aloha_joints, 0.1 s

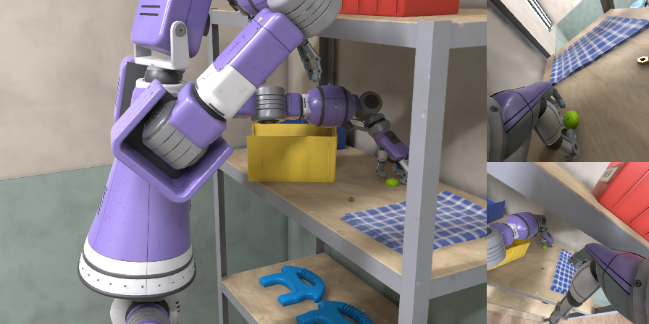R joints 142 15 -81 113 -78 97 -81, 286 53 333, 0 0 -100, 100 0 0, 96, tips 15 -12 123, 21 106 124, 4 106 125, -13 107 122. L joints 84 20 -67 26 101 -68 -70, 630 181 7, 7 3 -100, -40 91 0, 30, tips 16 -16 107, 16 -78 108, 6 -44 74, -10 -40 66. Torso joints 541. Camera -107 -1168 526, 22 93 -29, 97 -23 -2
[1.469, 0.345, -1.175, 0.458, 1.766, -1.185, -1.227, 0.32, 0.016, -0.016, 0.107, 0.016, -0.078, 0.108, 0.006, -0.044, 0.074, -0.010, -0.040, 0.066, 2.477, 0.270, -1.418, 1.966, -1.370, 1.691, -1.422, 1.00, 0.015, -0.012, 0.123, 0.021, 0.106, 0.124, 0.004, 0.106, 0.125, -0.013, 0.107, 0.122, 0.541]

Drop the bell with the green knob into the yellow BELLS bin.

[1.460, 0.344, -1.172, 0.458, 1.763, -1.175, -1.233, 0.31, 0.016, -0.016, 0.107, 0.015, -0.078, 0.108, 0.006, -0.044, 0.074, -0.010, -0.040, 0.065, 2.477, 0.270, -1.418, 1.967, -1.370, 1.691, -1.422, 1.00, 0.015, -0.012, 0.123, 0.021, 0.106, 0.124, 0.004, 0.106, 0.125, -0.013, 0.107, 0.122, 0.541]
